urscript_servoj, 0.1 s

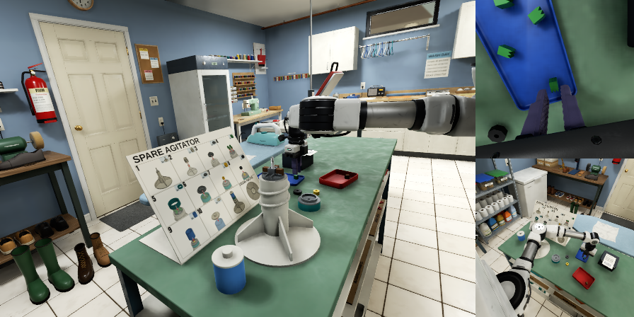R joints -43 94 99 89 86 81 -58, 802 -6 44, 0 0 -100, 22 -98 0, 18. Torso joints 682. Base. Camera 155 719 403, 80 -53 -29, -57 -81 -9
servoj([-0.7578, 1.6358, 1.7249, 1.5568, 1.5064, 1.4169, -1.0134])
rq_move(213)
set_torso([0.682])
set_base([0.000, 0.000, 0.0000])

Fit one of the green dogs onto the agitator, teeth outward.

servoj([-0.7553, 1.6173, 1.7423, 1.5536, 1.5251, 1.3980, -1.0152])
set_base([0.000, 0.000, -0.0001])
